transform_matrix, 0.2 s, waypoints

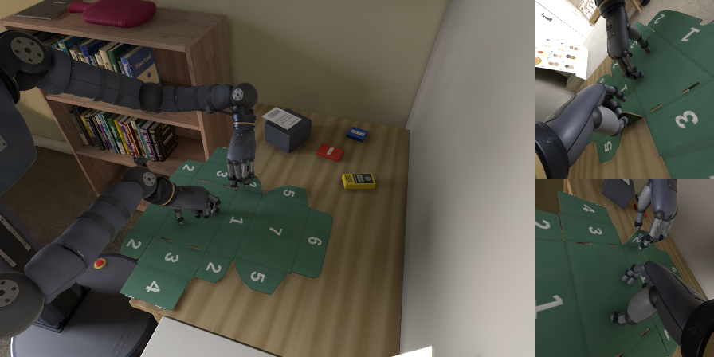R 466 171 797, 0 2 -100, 74 67 1, 68, tips 15 5 124, 24 88 125, 6 88 125, -10 40 66, -22 39 60. L 553 307 837, 15 -3 -99, -2 100 -3, 17, tips 6 -43 121, 21 -91 126, 4 -58 118, -12 -71 115, -23 -57 99. Base. Camera 802 -321 1505, -19 68 -71, 97 26 -1
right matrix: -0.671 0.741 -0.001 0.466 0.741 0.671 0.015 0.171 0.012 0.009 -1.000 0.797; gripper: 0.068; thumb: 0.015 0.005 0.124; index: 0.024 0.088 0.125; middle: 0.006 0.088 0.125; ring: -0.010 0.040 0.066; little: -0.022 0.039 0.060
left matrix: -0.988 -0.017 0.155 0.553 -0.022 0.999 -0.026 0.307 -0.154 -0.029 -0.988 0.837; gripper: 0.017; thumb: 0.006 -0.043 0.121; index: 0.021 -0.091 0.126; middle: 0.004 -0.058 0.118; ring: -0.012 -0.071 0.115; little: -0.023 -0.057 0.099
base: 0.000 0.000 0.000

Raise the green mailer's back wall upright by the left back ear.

right matrix: -0.670 0.742 -0.012 0.466 0.742 0.670 0.008 0.169 0.014 -0.004 -1.000 0.787; gripper: 0.065; thumb: 0.013 0.008 0.125; middle: 0.007 0.088 0.127; little: -0.021 0.040 0.060
left matrix: -0.988 -0.017 0.153 0.555 -0.022 0.999 -0.027 0.307 -0.153 -0.030 -0.988 0.836; gripper: 0.002; thumb: 0.012 -0.059 0.116; index: 0.021 -0.093 0.126; middle: 0.004 -0.052 0.119; ring: -0.012 -0.073 0.116; little: -0.023 -0.059 0.101
